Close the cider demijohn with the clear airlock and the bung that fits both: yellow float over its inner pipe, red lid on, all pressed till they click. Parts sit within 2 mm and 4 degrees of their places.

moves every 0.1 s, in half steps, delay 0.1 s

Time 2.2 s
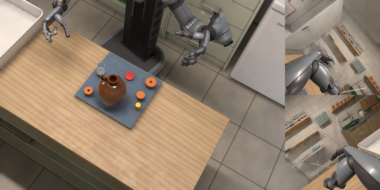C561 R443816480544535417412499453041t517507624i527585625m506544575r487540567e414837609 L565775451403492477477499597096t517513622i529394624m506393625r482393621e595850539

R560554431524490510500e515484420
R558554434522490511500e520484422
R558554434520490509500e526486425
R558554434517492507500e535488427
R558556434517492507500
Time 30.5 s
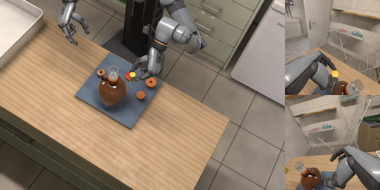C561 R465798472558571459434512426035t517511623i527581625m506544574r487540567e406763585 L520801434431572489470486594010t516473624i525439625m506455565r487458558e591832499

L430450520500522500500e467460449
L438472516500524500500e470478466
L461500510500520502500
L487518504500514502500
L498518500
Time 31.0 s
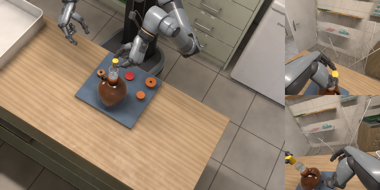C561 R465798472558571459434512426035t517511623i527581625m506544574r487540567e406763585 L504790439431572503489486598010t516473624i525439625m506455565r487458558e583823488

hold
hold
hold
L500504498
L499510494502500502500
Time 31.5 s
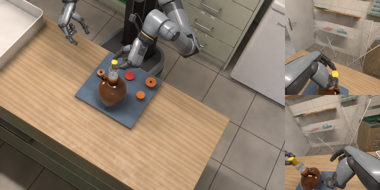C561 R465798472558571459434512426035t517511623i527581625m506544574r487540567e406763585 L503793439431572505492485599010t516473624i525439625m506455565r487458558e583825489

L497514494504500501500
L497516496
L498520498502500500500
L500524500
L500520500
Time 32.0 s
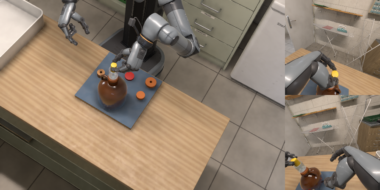C561 R465798472558571459434512426035t517511623i527581625m506544574r487540567e406763585 L503797438430572507492483598010t516473624i525439625m506455565r487458558e584826490

L500512500
hold
Lt503493498
hold
hold
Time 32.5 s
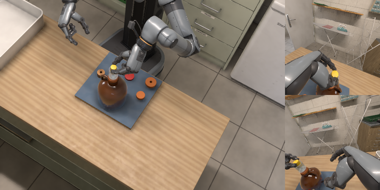C561 R465798472558571459434512426035t517511623i527581625m506544574r487540567e406763585 L503800438430572507492483598010t516474624i525439625m506455565r487458558e584828492

L500502500
L500504500
hold
L500502502
hold
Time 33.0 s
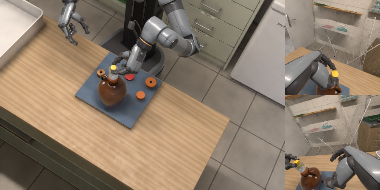C561 R465798472558571459434512426035t517511623i527581625m506544574r487540567e406763585 L503801438430572507492483598010t518474623i525439625m506455565r487458558e584828492

hold
hold
Lt501496500i500504499
Lt500501500i500501500
Li500499500
Lt500501500i500498500
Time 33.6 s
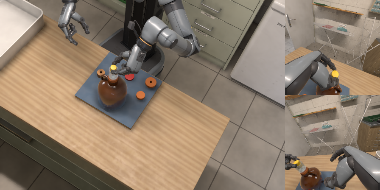C561 R465798472558571459434512426035t517511623i527581625m506544574r487540567e406763585 L503801438430572507492483598012t517475624i525438626m506455565r487458558e585829493

Lt500502500i500497500
Lt500503500i500497500
Lt500505500i501492500m500501504r500501503
Lt500503500i501494499m500501506r500501505
Lt499500500m500501507r500501505
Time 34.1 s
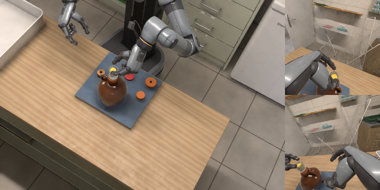C561 R465798472558571459434512426035t517511623i527581625m506544574r487540567e406763585 L503801438430572507492483598019t517479623i525432626m506456567r487459559e585829492

Lt500498500m500500506r500501505
Lr500501504
Lt500499500
Lm500500501
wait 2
L500496500496502499500t500506500i501494500
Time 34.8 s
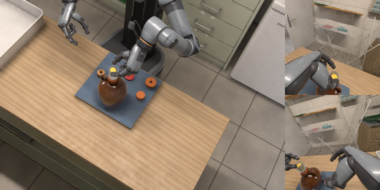C561 R465798472558571459434512426035t517511623i527581625m506544574r487540567e406763585 L503801438430572507492483598018t517478623i526430625m506456575r487460566e585829492

L500492502490504500500t500512500i501488500
L502494510482506499500t500514500i501487500e504514513
L503500516475508498500i501491500
L504506522471510497500
L504512526469510497500
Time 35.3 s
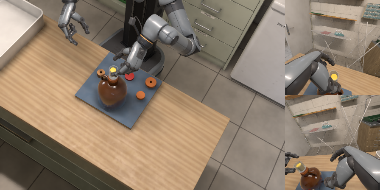C561 R465798472558571459434512426035t517511623i527581625m506544574r487540567e406763585 L503800440432573499497499600039t517491623i527416625m506456575r487460566e586831495

L503514528469512497500
L503514528471512499500
L504512526471510499500
L504510522473508498500
L503508516481506497500
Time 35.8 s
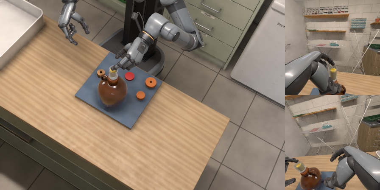C561 R465798472558571460434512426035t517511623i527581625m506544574r487540567e406763585 L504803446433573485508527596040t517492623i527415625m506456575r487460566e592839508

L502506510489504498500e502516522
L499504506494504501500e498512514
Le499504504
L500500500500500500500
hold
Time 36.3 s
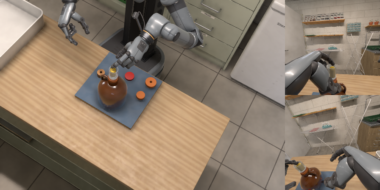C561 R465798472558571459434512426035t517511623i527581625m506544574r487540567e406763585 L504805448433572481511534593040t517492623i527415625m506456575r487460566e593842514

hold
L500504500
L500510500
L498512502
L497510505
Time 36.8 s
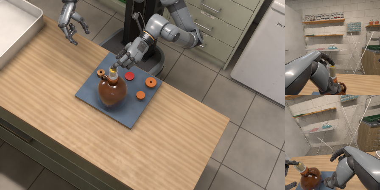C561 R465798472558571459434512426035t517511623i527581625m506544574r487540567e406763585 L504806448433572481511534593040t517492623i527415625m506456575r487460566e593842515

L498508502
L500508500
L502506498
L503502495
L505502493
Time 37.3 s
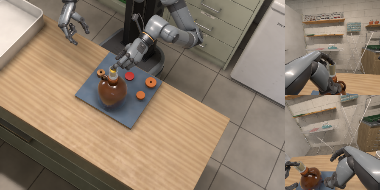C561 R465798472558571459434512426035t517511623i527581625m506544574r487540567e406763585 L504808448433572481511534593040t517492623i527415625m506456575r487460566e594843517

L503500495
L502498498
L502494498
L500490500
L500486500
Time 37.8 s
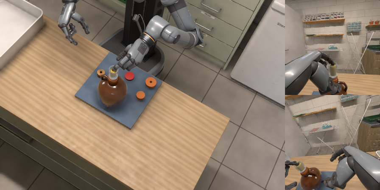C561 R465798472558571459434512426035t517511623i527581625m506544574r487540567e406763585 L505807447433572481511534593040t517492623i527415625m506456575r487460566e594843516

hold
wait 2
Lt500501500i500499500
Lt500505501i500494501
Lt500512501i501487501
Lt500517499i501485500
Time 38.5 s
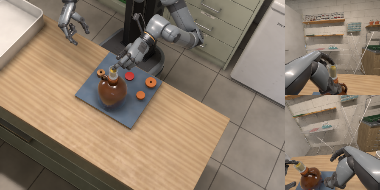C561 R465798472558571459434512426035t517511623i527581625m506544574r487540567e406763585 L505806447433572481511534593046t517496624i527411626m506456575r487460566e594842515

Lt500515498i501487498
hold
hold
hold
hold
L509484503t500491502i499505501
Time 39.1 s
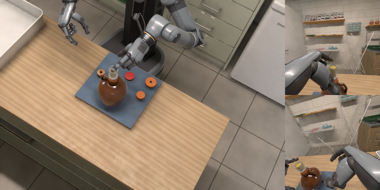C561 R465798472558571459434512426035t517511623i527581625m506544574r487540567e406763585 L505806447433572481511534593071t516513622i529395624m506456575r487460566e594842515

L518474509502500500500t500485502i499511501
L530490523509502494500i499511501e509492503
L539518538516504487500i499511497e518496521
L542546546516504487500i499511491e523508551
L540568546514504489500t500501499i499511487e523520579
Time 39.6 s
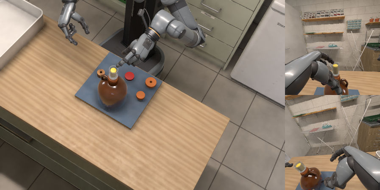C561 R465798472558571459434512426035t517511623i527581625m506544574r487540567e406763585 L511804452436576487513528595050t516498625i528408625m506456575r487460566e596841516

L536584537514504489500t500499500i499508500m500500499e518518586
L533590525516504489500t500503499i500500498m500500501e515510581
L524596520518504487500t500498497i500500496e512504571
L514598522516504487500t500494491i500500493m500500501e508502563
L503598530516504489500t501491488e506500560
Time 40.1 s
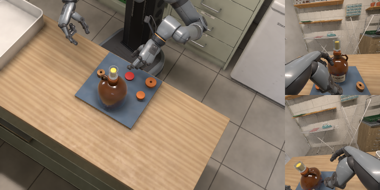C561 R465798472558571459434512426035t517511623i527581625m506544574r487540567e406763585 L521827462444583501519512598043t517498624i527419616m506456575r487460566e601844538

L495594531514504490500t501484496i499510498m500500498r500500499e505500552
L493592519514502489500t500501500i500500501m500500499r500500501e502500534
L495586507513502490500t500500497i500499500e499502516
L496566501511502492500t500494497i500504499m500500499r500500499
L498542498t500501497i500498500m500500501r500499500
